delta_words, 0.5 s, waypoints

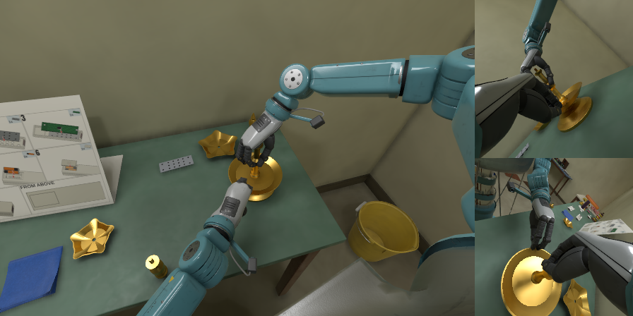R 48 457 390, 0 100 -1, -89 0 -45, 0, tips 30 43 118, 20 56 123, 4 60 124. L 23 507 320, 23 74 63, -25 67 -70, 0, tips 14 -42 123, 21 -51 125, 4 -53 126. Base. Head -28 49. Camera 573, 0 75 66, 100 0 0

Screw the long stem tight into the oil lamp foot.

R right 1 up 1 away 5 tipaway 1 cw 5t490514496i500483494m500488496 L down 4 tipaway 0t502498499i500504498m499504498 B500500500
